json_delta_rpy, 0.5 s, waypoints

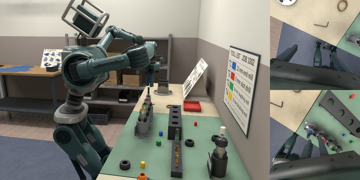R 400 -63 209, 0 0 -100, 62 -79 0, 22. L 341 240 231, 0 0 -100, 0 -100 0, 110. Base. Camera 286 -1251 512, 2 96 -27, 100 -3 0

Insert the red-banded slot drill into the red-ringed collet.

{"right": {"position": {"x": 20.0, "y": -185.1, "z": -18.4}, "rotation": {"roll": -0.1, "pitch": 0.1, "yaw": 0.0}, "grip": 0.23}, "left": {"position": {"x": 0.0, "y": -0.6, "z": 0.2}}, "base": {"forward": -0.2, "left": -0.1, "turn_left": 0.0}}
